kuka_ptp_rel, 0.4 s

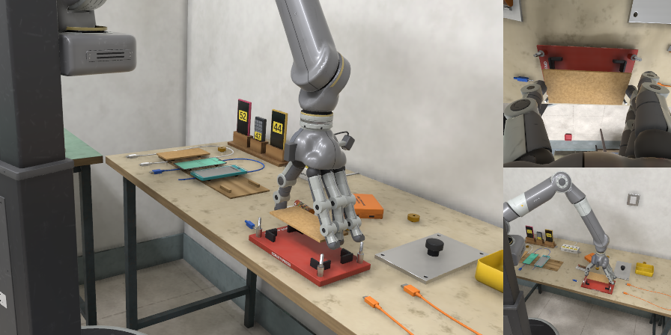R joints 63 57 -19 97 23 36 -4, 175 -549 82, 0 -1 -100, -30 -95 1, 145, tips 0 -86 176, 30 102 174, 0 83 179, -30 102 174. Torso joints 888. Base. Camera -626 -1009 458, 76 57 -30, 61 -79 5

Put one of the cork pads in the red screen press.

PTP_REL {A1 0.19, A2 1.48, A3 0.41, A4 -1.07, A5 0.45, A6 -0.52, A7 0.20}
GRIP(130.2)
